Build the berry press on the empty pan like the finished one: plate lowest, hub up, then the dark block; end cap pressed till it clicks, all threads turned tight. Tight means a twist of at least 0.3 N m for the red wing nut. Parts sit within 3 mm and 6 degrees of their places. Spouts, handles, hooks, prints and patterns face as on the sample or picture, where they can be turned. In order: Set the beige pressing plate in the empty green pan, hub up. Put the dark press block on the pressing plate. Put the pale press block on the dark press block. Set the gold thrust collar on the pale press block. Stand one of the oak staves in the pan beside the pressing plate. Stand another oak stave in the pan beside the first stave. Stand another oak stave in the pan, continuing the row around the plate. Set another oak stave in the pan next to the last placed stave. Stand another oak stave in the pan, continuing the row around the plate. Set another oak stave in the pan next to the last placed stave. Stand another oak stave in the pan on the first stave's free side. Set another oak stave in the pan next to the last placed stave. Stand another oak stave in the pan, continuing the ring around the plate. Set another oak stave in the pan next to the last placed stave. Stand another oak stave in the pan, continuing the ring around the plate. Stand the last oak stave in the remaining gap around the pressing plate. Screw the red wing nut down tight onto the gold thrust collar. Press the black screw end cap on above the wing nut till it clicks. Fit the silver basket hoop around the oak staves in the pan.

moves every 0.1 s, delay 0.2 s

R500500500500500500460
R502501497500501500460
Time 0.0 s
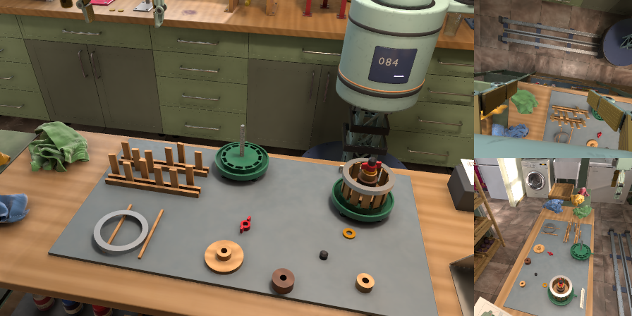C538 R425593512500600500599500484176e514435537

R505503492500503500460
R510506481500506500460
R515510470500509500460
R520513460500512500460
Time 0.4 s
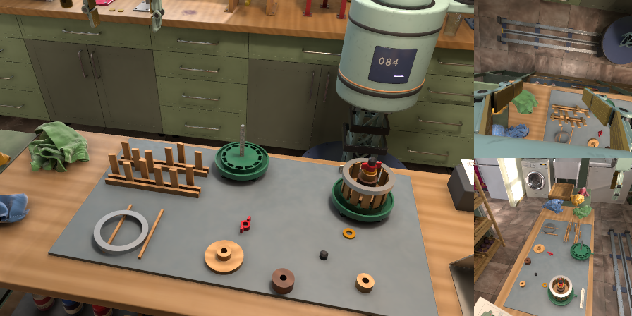C538 R426594509500600500598500481149e514435536

R523515454500515500460
R525516452500516500460
R525516451500515500460
R525516451499515500466
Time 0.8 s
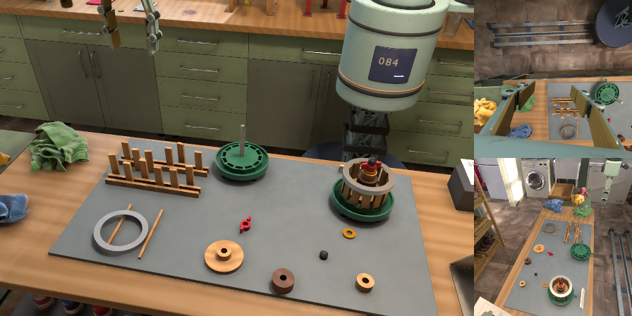C538 R435600492500600501593500463091e516436527

R525516451499515500500
R526516452499515499500
R525516452499516499500
R525516452498516500500
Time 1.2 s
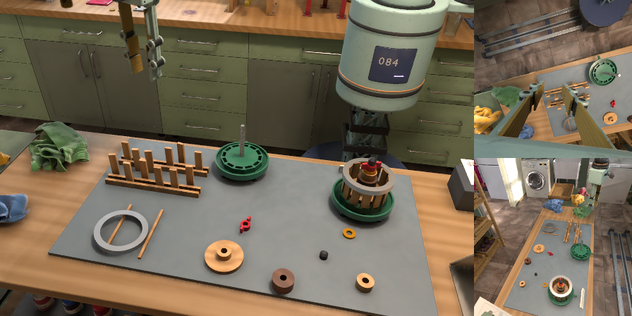C538 R445607472499600501582501443050e519439513

R525516452498515500500
R526515452498515500500
R525516452499515500500
R524516452499515500500
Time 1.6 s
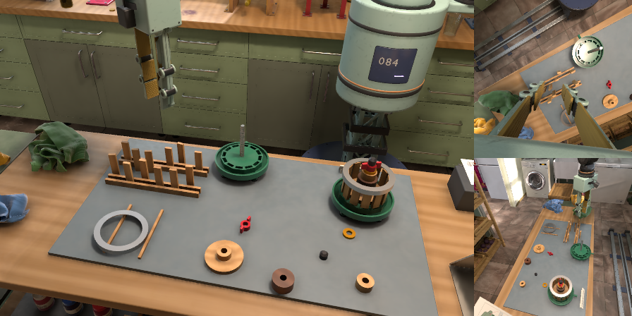C538 R456613452500600501567501426050e523444500

R524516451498515500500
R525516452498516499500
R525515452498516500500
R525516452499515500500
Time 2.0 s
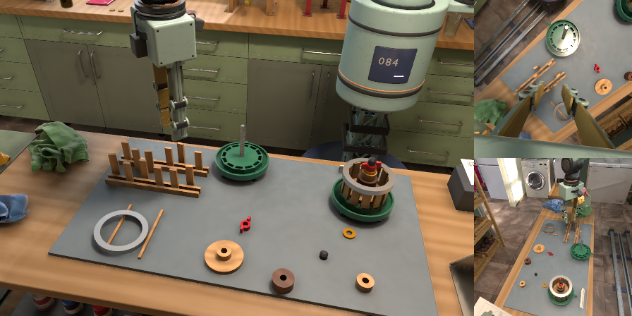C538 R466620432500600501548501412050e527450486

R526517451499515500500
R525517451498515500500
R525516452498515500500
R525516452498515500500
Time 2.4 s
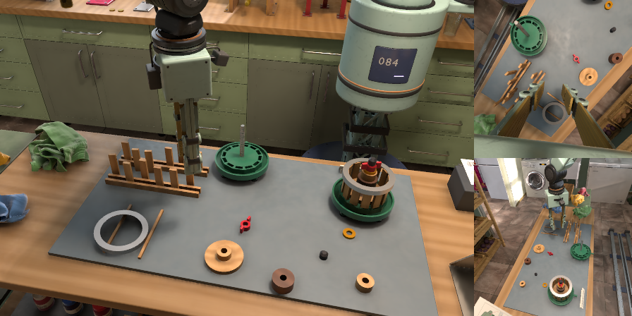C538 R476627411500600502527502404050e533457472

R525516451498515500500
R524517453498516500500
R523518455498515500500
R518521465498513500500
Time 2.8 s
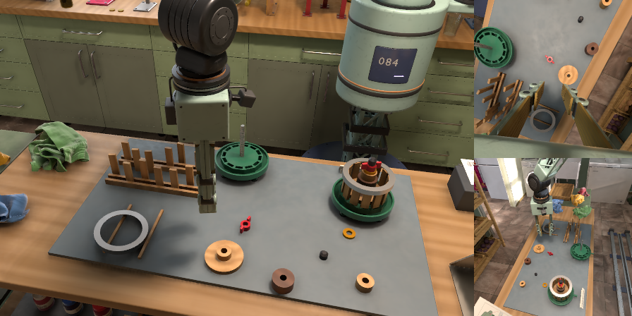C538 R487633391500600502505502400050e539466459

R511523478498511500500
R504520491498508500500
R501513497498504500500
R500506500498502500500
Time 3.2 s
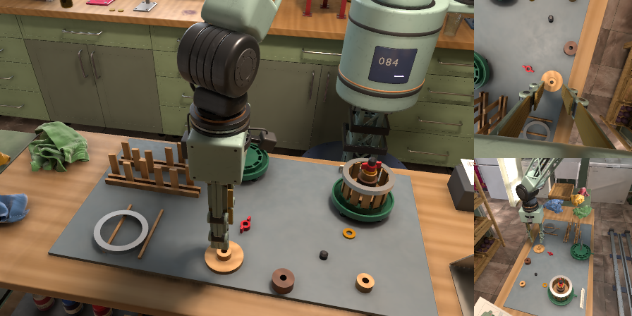C538 R493641379500600502488502401050e543477449

hold
hold
hold
hold
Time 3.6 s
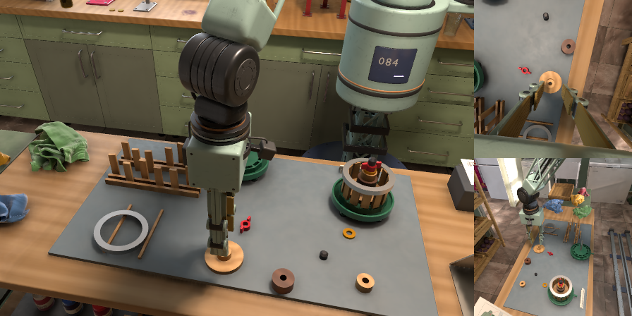C538 R493645378500600500483500401050e542479448

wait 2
R500505502
R501510503
R501518505
R501522505
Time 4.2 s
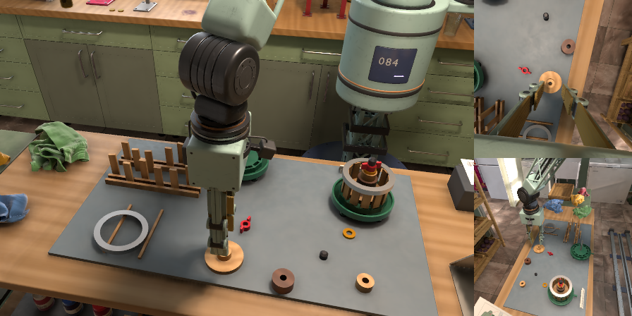C538 R493645378500600500483500401050e542479449

R501523504
R501520502
R500513501
R500507500
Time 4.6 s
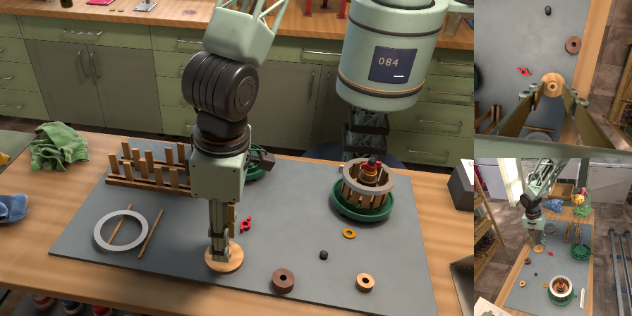C538 R494653380500600500483500401050e540484447

R500503500
hold
hold
hold
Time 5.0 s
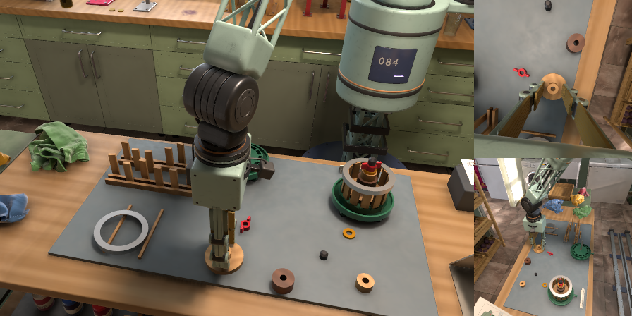C538 R494657380500600500483500401050e540486446

R500500500500500500471
hold
hold
hold
hold
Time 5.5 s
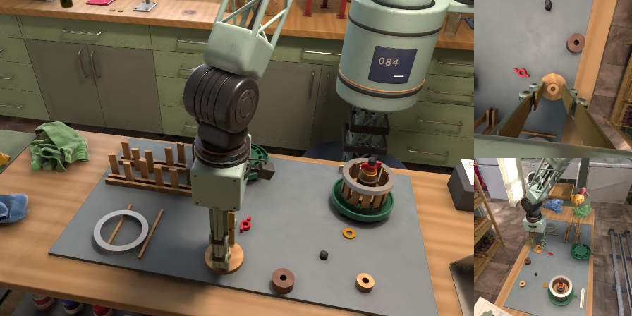C538 R494657380500600500483500401050e540486446

hold
hold
hold
R500499500500500500490
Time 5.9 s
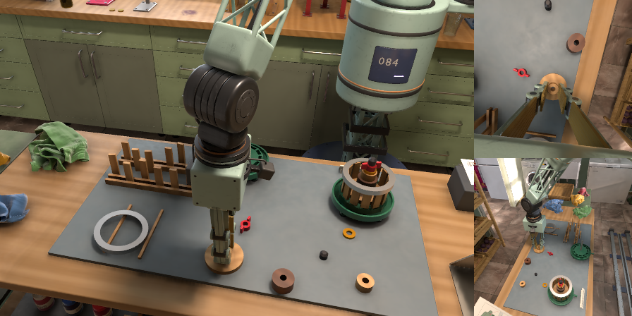C538 R494657380500600500483500401028e540486446

R500494500
R500488501
R501476504
R501467510
R502462521
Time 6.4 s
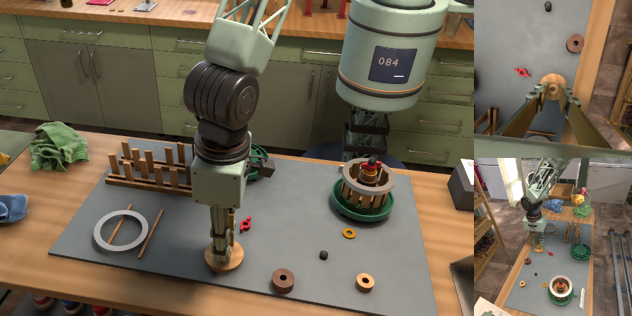C538 R494655380500600500483500401028e540484447

R504464532
R505471541
R505476547
R505481549
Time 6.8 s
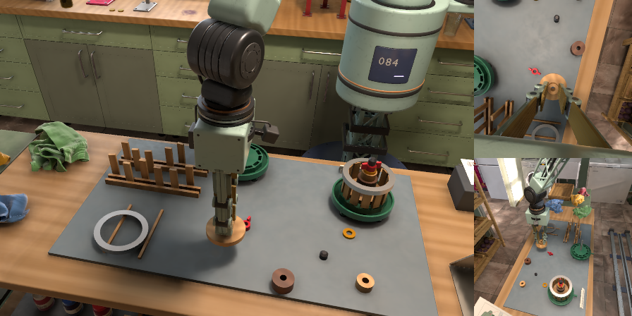C538 R495641388499600498483498401028e543470454

R506482549
R506482550
R506482549
R506481550
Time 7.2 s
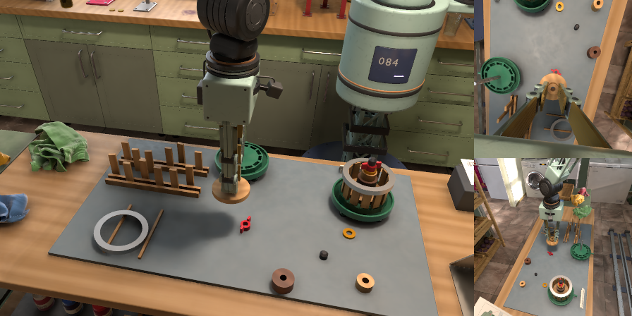C538 R497632408499600498483498401028e543454466

R506482549
R505482549
R505482549
R505483546
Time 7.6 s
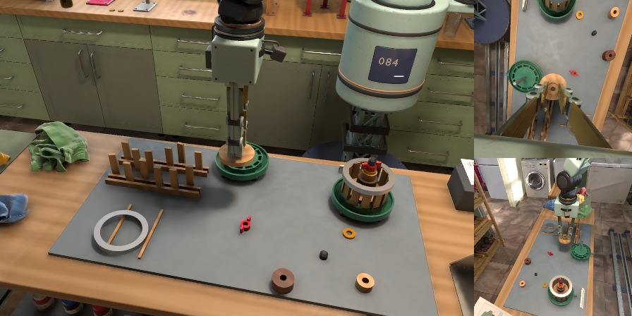C538 R500625428499600498483498401028e544441478

R505486541
R504495531
R502504520
R501508509
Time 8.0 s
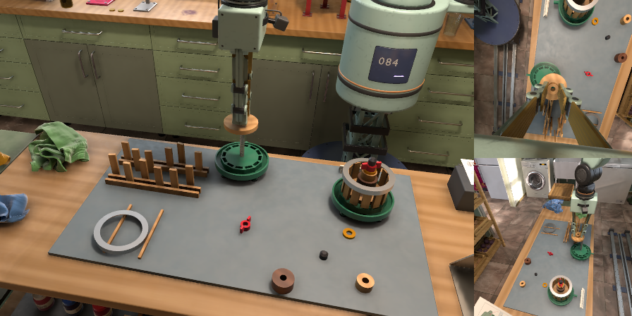C538 R502618445499600498483498401028e545431491

R500507504
R500504501
hold
hold
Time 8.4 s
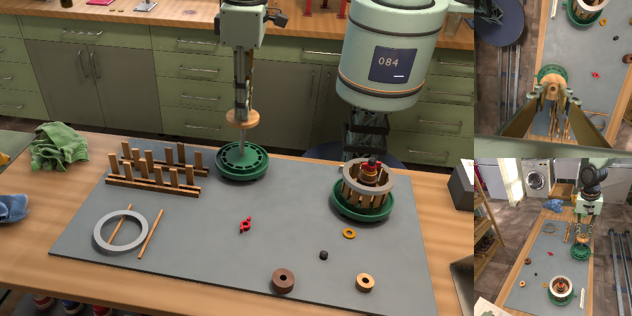C538 R503619453500600499483499401028e544431492

hold
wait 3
R500505500
R500509500
R500512500
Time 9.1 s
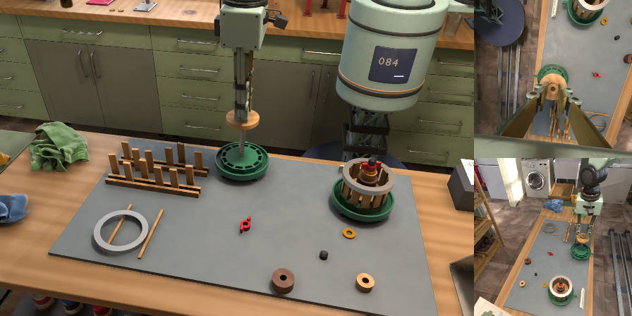C538 R503620453500600500483500401028e544432492

R500513500
R500518500
R500525500
R500535500
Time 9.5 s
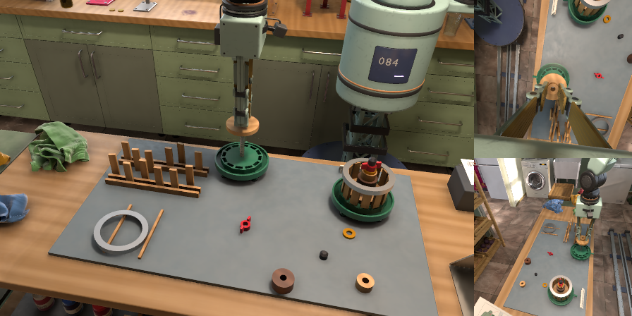C538 R503625453500600500483500401028e542435490

R500541500
R500538500
R500528500
R500517500
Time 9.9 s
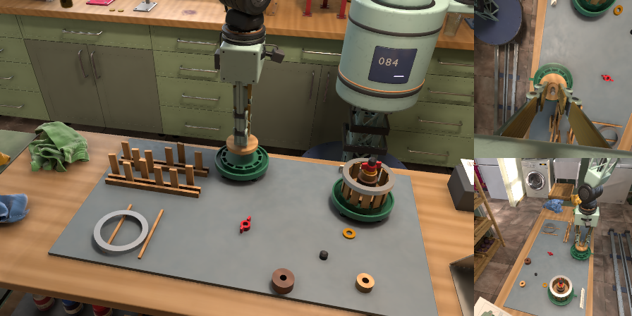C538 R503641453501600500483501401028e535444484

R500510500500500501513
R501504500
R500501500500500500500
R500501500
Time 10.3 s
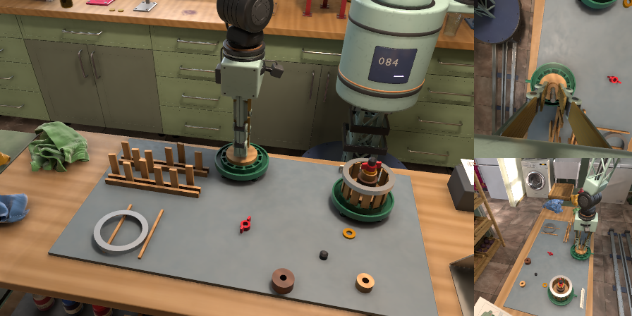C538 R503647453500600500484500401028e531451480

hold
hold
hold
R500494500
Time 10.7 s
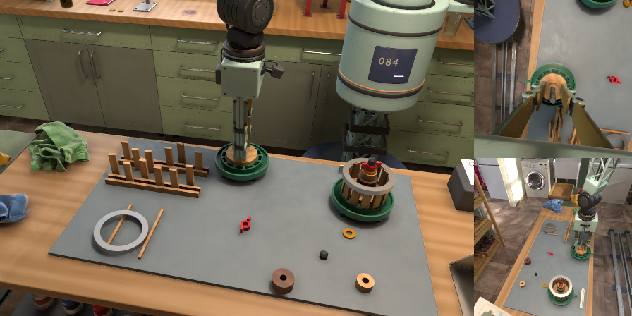C538 R503647453500600500484500401041e531451480

R500486500
R500472500
R500461500
R500452499
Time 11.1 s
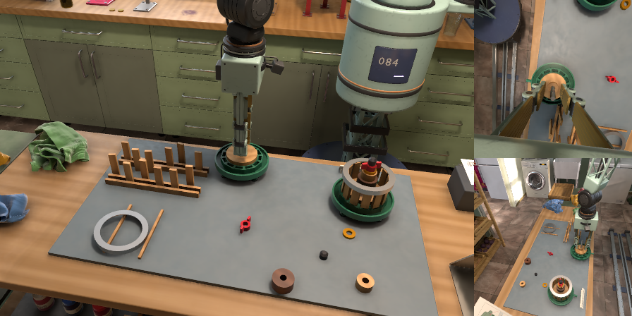C538 R503644453500600500484500401041e532449481

R501451495500500500522
R504464483
R507482470501500499500
R509501456
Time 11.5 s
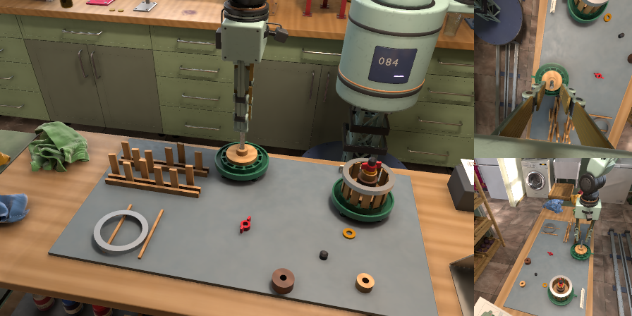C538 R504624452499600499483499401042e541436488

R511511449
R512516446
R513517446
R512517447
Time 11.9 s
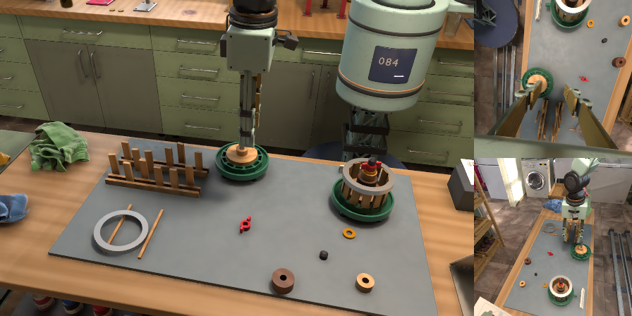C538 R508625434500600501483501401063e547438481

R512517446
R512517446
R513517446
R512517446
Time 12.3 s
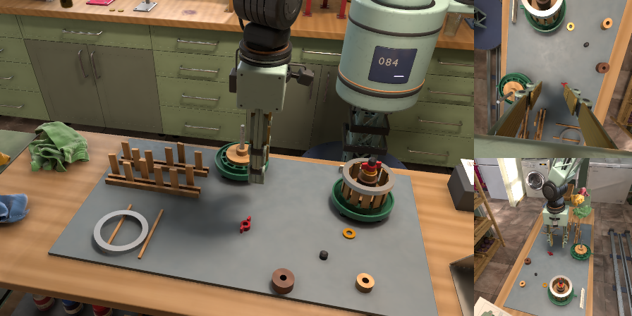C538 R512631412500600502483502401063e550448466

R512517446
R512517446
R512518446
R512519447
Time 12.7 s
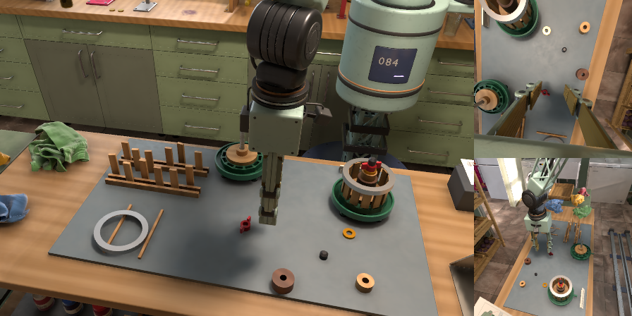C538 R517638389500600502483502401063e555460453

R511521451
R508528464
R505534479
R502533491
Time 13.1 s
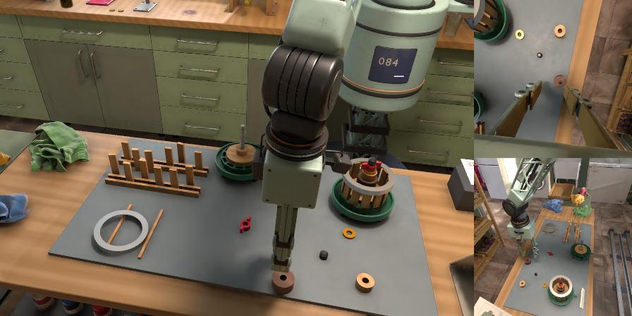C538 R522646369500600503483503401063e559474441

R500527497
R500519500
R500512500
R500505501
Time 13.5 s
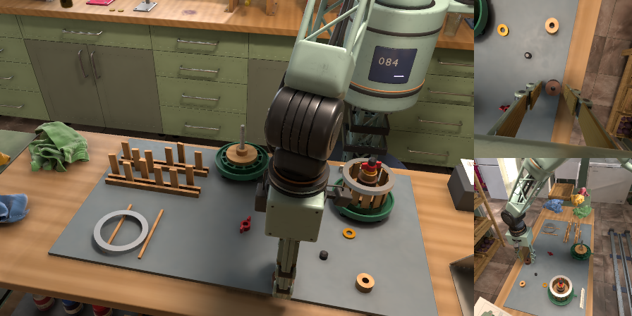C538 R523657365500600502484502401063e559486435

hold
hold
hold
R500500500500500500472
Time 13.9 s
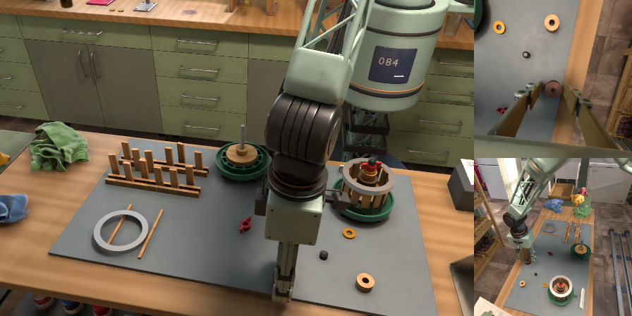C538 R523660365500600500483500401063e558487435

hold
hold
hold
hold
hold
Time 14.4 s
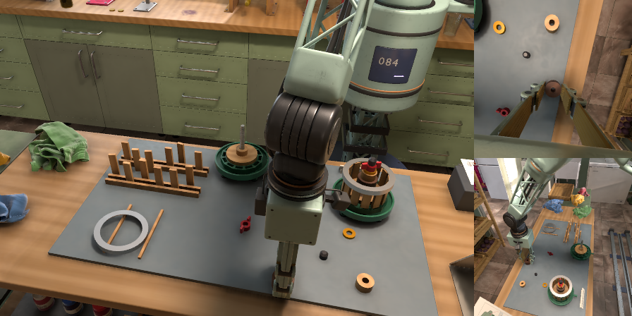C538 R523660365500600500483500401045e558487435

hold
R500500500500500500490
R500498500
R500492500
R499482503
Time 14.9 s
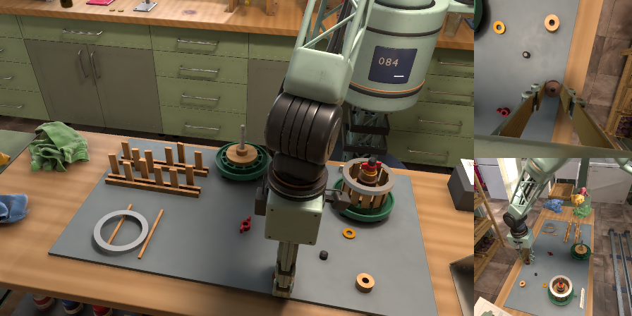C538 R523660365500600500483500401041e558487435

R498472510
R495468521
R492471535
R490477545
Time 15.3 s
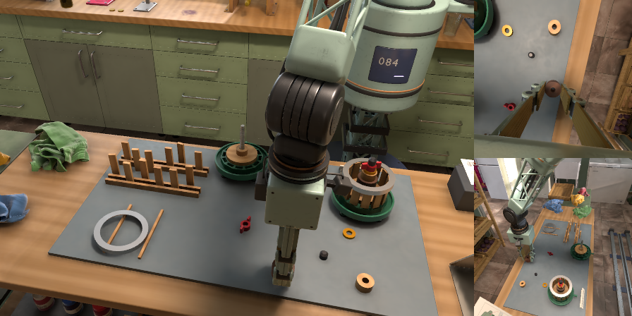C538 R522652368499600499484499401041e559481438

R489481549
R489483549
R488484549
R489484550
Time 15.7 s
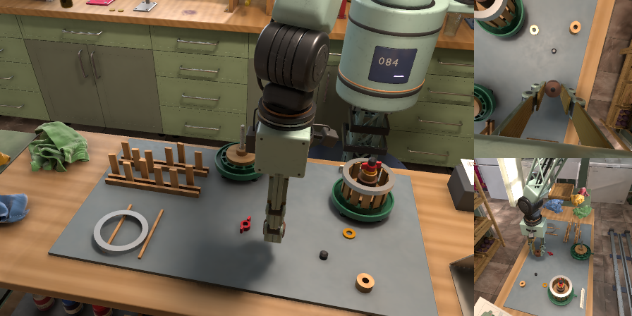C538 R518642386500600498483498401041e556466448

R488484550
R489483550
R488483550
R489484550
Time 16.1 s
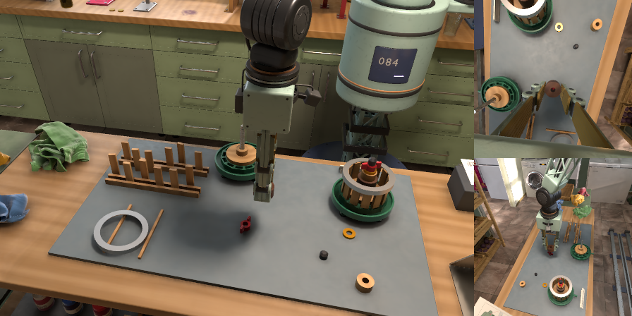C538 R513635407500600498484498401041e551454460

R488484550
R489484550
R489483550
R489484548
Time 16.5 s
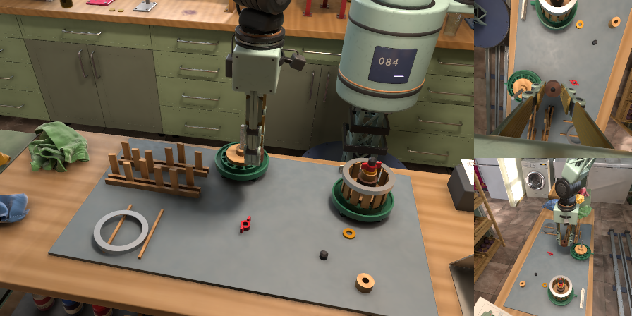C538 R509629425500600498483498401041e548443473

R489485546
R491491538
R494500526
R496507514
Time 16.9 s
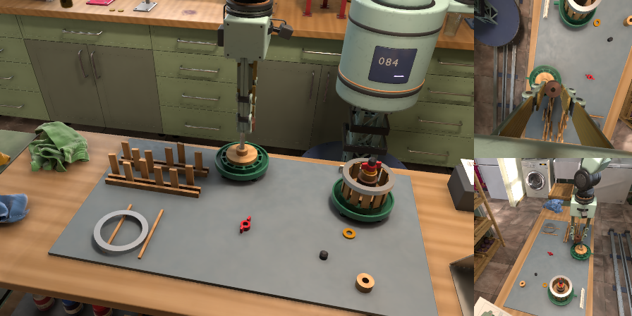C538 R505622447500600498484498401041e545434487

R498509506
R499506502
R500503500
hold
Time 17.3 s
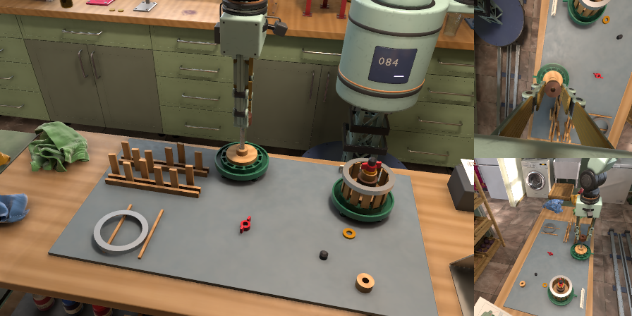C538 R503624453500600500483500401041e542434490

R500500500
hold
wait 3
R500504500
R500508500
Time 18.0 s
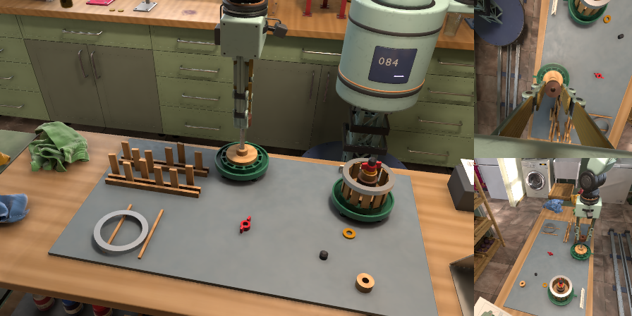C538 R503624453500600500484500401041e542435489

R500512500
R500515501
R500524500
R500531500
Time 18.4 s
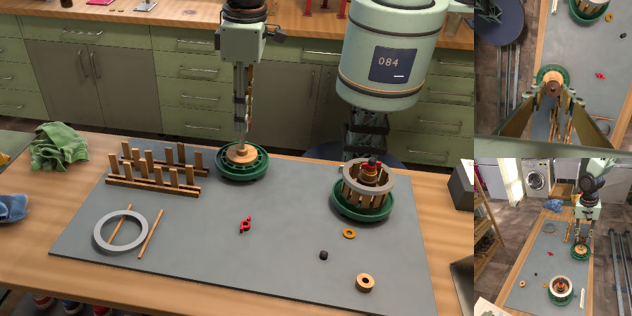C538 R503628453500600500484500401041e540436488

R500531500
R500525500
R500516500
R500509500499500501514
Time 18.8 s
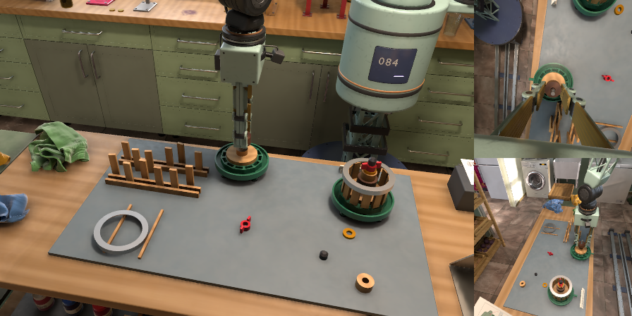C538 R503640453501600501484501401041e535445483

R500503501500500500500
R500501500500500500500
hold
R500500500
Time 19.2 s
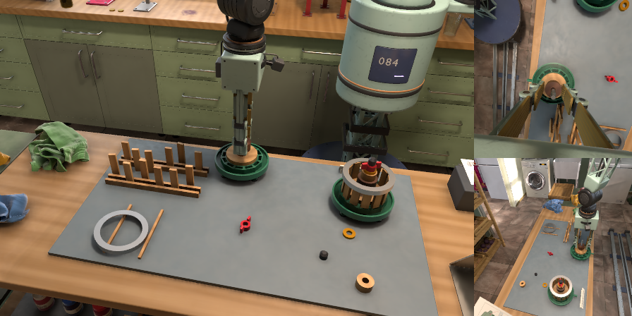C538 R503644453500600500483500401056e533448481

hold
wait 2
R500494500
R500486500
R500472500
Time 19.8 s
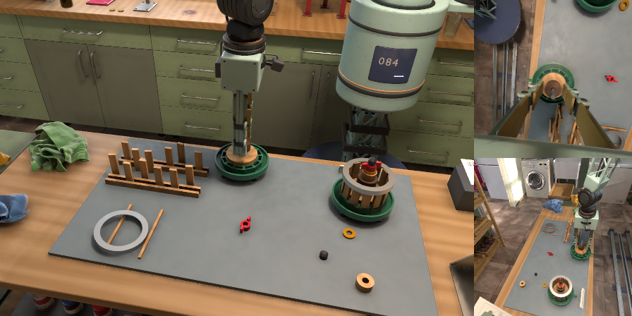C538 R503644453500600500484500401056e533448481

R501462499
R503456496
R506459491500500500497
R514475479
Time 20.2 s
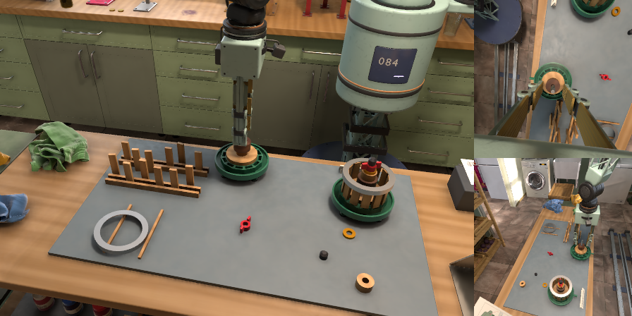C538 R503633453500600500484500401056e538440486

R522493467501500499500
R528509458
R530514455
R531515455
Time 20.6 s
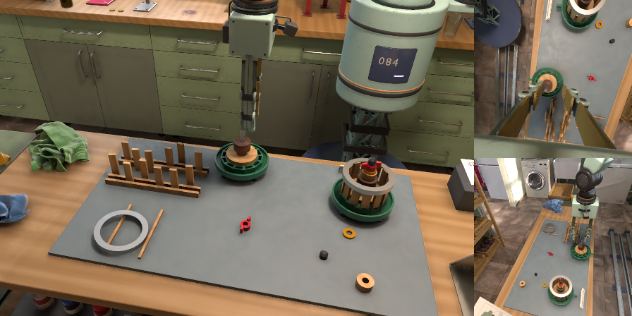C538 R509622445499600500483500401053e547433486

R531516454
R531516455
R531516454
R531517454
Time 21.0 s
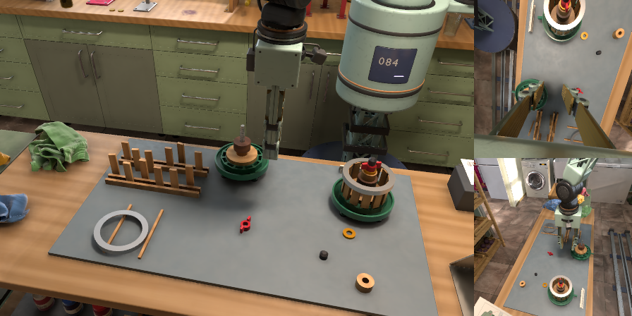C538 R521628427500600502483502401053e555440471

R531516455
R531516454
R531516454
R531516454
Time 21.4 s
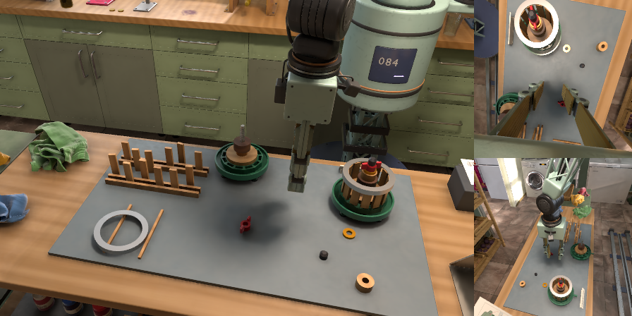C538 R533634408500600502483502401053e563448458

R531516455
R531516455
R531516455
R530516455
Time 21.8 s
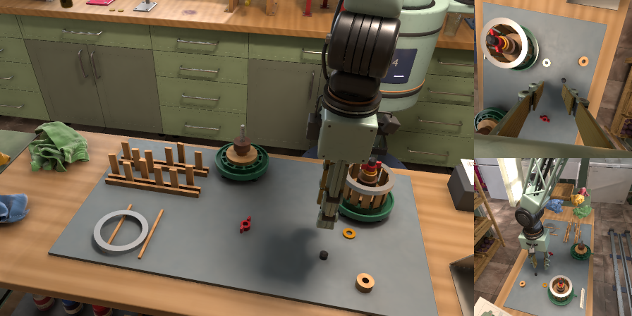C538 R545640391500600502483502401053e572457446

R528517458
R522521467
R514526478
R507528490
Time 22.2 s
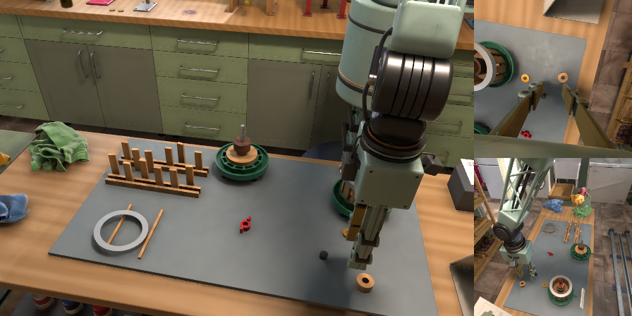C538 R558647371500600502483502401053e581468436

R502525497
R500517500
R499511500
R499505501
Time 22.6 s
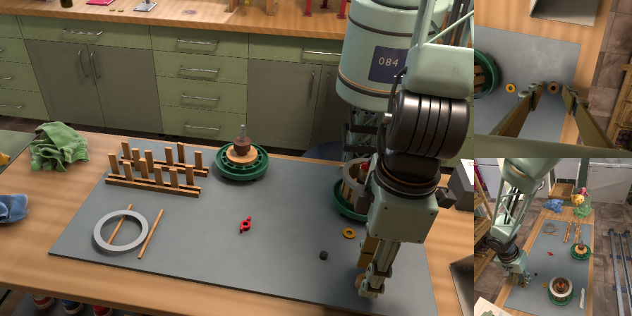C538 R563657365500600502483502401053e583477430

hold
R500500500
hold
R500501500500500500472
